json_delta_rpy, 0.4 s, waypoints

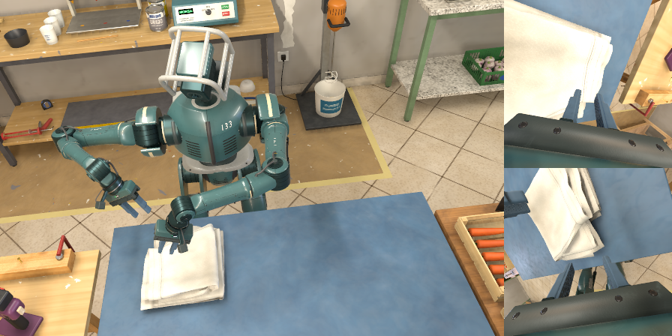R 288 -268 155, 20 46 -86, -20 -84 -50, 53. L 455 -174 154, 0 -42 -91, 1 -91 42, 26. Base. Camera 1245 93 1289, -70 3 -72, 10 99 -6

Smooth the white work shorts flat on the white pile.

{"right": {"position": {"x": 1.1, "y": -6.9, "z": -22.9}, "rotation": {"roll": 9.1, "pitch": -1.7, "yaw": -4.3}, "grip": 0.45}, "left": {"position": {"x": -10.5, "y": -24.6, "z": -20.5}, "rotation": {"roll": -5.3, "pitch": 0.0, "yaw": 0.0}, "grip": 0.15}, "base": {"forward": 0.3, "left": 0.3, "turn_left": 0.0}}
